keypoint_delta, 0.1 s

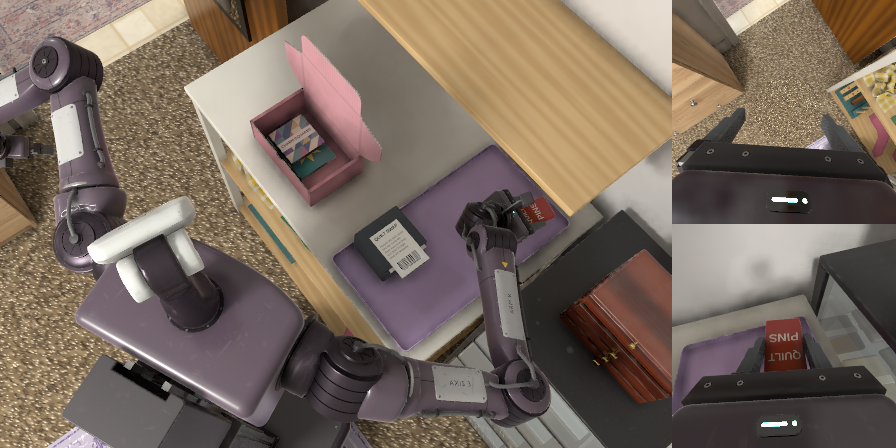R 432 1235 523, 75 57 34, 42 0 -91, 54. L -727 1219 677, -6 90 42, 100 7 0, 110. Base. Camera 1312, 0 93 37, 100 0 0

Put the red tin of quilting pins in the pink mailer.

R477471494495500502495500523 L500500500500501500500501500 B500500500
